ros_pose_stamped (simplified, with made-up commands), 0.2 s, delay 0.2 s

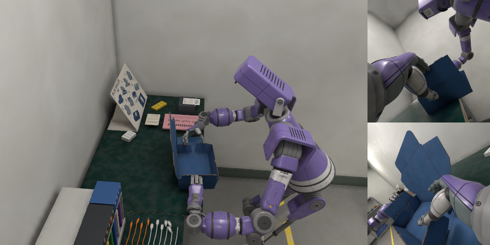R 462 -163 881, -26 94 -22, 95 29 11, 86, tips 15 -4 124, 21 97 125, 4 97 125, -12 98 122. L 436 178 884, 1 -88 -47, -1 47 -88, 69, tips 15 -5 124, 21 -89 126, 4 -89 126, -12 -90 122. Base. Camera 479 1323 2065, 3 -82 -58, -100 -6 4
right_pose: {position: {x: 0.4620, y: -0.1628, z: 0.8808}, orientation: {x: -0.436, y: -0.648, z: -0.404, w: 0.476}}
right_gripper: {position: 0.0858}
right_thumb: {thumb_x: 0.0151, thumb_y: -0.0036, thumb_z: 0.1243}
right_index: {index_x: 0.0210, index_y: 0.0971, index_z: 0.1253}
right_middle: {middle_x: 0.0040, middle_y: 0.0974, middle_z: 0.1251}
right_ring: {ring_x: -0.0120, ring_y: 0.0984, ring_z: 0.1218}
left_pose: {position: {x: 0.4361, y: 0.1778, z: 0.8844}, orientation: {x: -0.008, y: 0.858, z: -0.513, w: 0.004}}
left_gripper: {position: 0.0692}
left_thumb: {thumb_x: 0.0149, thumb_y: -0.0046, thumb_z: 0.1245}
left_index: {index_x: 0.0209, index_y: -0.0890, index_z: 0.1255}
left_middle: {middle_x: 0.0041, middle_y: -0.0886, middle_z: 0.1256}
left_ring: {ring_x: -0.0122, ring_y: -0.0896, ring_z: 0.1217}
base: {forward: 0.0000, left: 0.0000, turn_left: 0.000}

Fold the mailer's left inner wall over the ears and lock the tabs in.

right_pose: {position: {x: 0.4521, y: -0.1640, z: 0.8763}, orientation: {x: -0.444, y: -0.635, z: -0.390, w: 0.498}}
right_gripper: {position: 0.0857}
right_thumb: {thumb_x: 0.0152, thumb_y: -0.0037, thumb_z: 0.1246}
right_index: {index_x: 0.0209, index_y: 0.0972, index_z: 0.1252}
right_middle: {middle_x: 0.0033, middle_y: 0.0977, middle_z: 0.1251}
right_ring: {ring_x: -0.0130, ring_y: 0.0976, ring_z: 0.1220}
left_pose: {position: {x: 0.4363, y: 0.1775, z: 0.8841}, orientation: {x: -0.008, y: 0.858, z: -0.513, w: 0.004}}
left_gripper: {position: 0.0696}
left_thumb: {thumb_x: 0.0150, thumb_y: -0.0047, thumb_z: 0.1245}
left_index: {index_x: 0.0206, index_y: -0.0894, index_z: 0.1255}
left_middle: {middle_x: 0.0036, middle_y: -0.0901, middle_z: 0.1256}
left_ring: {ring_x: -0.0122, ring_y: -0.0898, ring_z: 0.1217}
base: {forward: 0.0001, left: -0.0002, turn_left: 0.000}
